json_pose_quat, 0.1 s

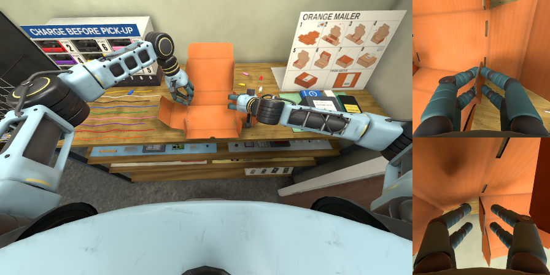R 549 -143 903, 78 23 -59, -19 97 13, 32, tips 19 -24 131, 19 24 131, -19 24 131, -19 -24 131. L 553 75 904, -8 -25 -96, -2 97 -25, 0, tips 19 4 130, 19 -8 131, -19 -8 131, -19 5 130. Base. Camera 119 -2 1354, 48 -1 -88, -2 -100 0
{"right": {"position": [0.549, -0.143, 0.903], "rotation": [0.443, -0.055, 0.889, 0.103], "gripper": 0.032, "thumb": [0.019, -0.024, 0.131], "index": [0.019, 0.024, 0.131], "middle": [-0.019, 0.024, 0.131], "ring": [-0.019, -0.024, 0.131]}, "left": {"position": [0.553, 0.075, 0.904], "rotation": [0.039, 0.005, -0.991, 0.127], "gripper": 0.000, "thumb": [0.019, 0.004, 0.130], "index": [0.019, -0.008, 0.131], "middle": [-0.019, -0.008, 0.131], "ring": [-0.019, 0.005, 0.130]}, "base": [0.000, 0.000, 0.000]}

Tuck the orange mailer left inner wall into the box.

{"right": {"position": [0.539, -0.143, 0.914], "gripper": 0.030, "thumb": [0.019, -0.022, 0.131], "index": [0.019, 0.022, 0.131], "middle": [-0.019, 0.021, 0.131], "ring": [-0.019, -0.022, 0.131]}, "left": {"position": [0.547, 0.075, 0.899], "rotation": [-0.037, -0.004, -0.991, 0.128], "thumb": [0.019, -0.014, 0.119], "index": [0.019, 0.024, 0.109], "middle": [-0.019, 0.022, 0.110], "ring": [-0.019, -0.025, 0.110]}}
